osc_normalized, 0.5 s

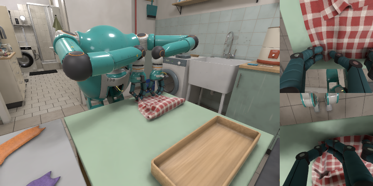R 330 21 822, 0 1 -100, 5 100 1, 0, tips 0 -6 143, 12 5 145, -12 6 145. L 335 146 815, -1 -1 -100, -6 -100 1, 16, tips 0 16 143, 12 -17 144, -12 -17 145. Base. Camera 862 -375 1118, -74 56 -38, 61 80 1

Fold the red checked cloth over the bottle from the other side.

[0.000, 0.000, 0.000, 0.000, 0.000, 0.000, 1.00, 0.000, 0.000, 0.000, 0.000, 0.000, 0.000, 0.000, 0.000, 0.000, -0.002, -0.042, -0.005, 0.000, 0.000, 0.000, 1.00, 0.000, -0.122, -0.047, 0.000, 0.113, -0.036, 0.000, 0.108, -0.036, 0.000, 0.000, 0.000]
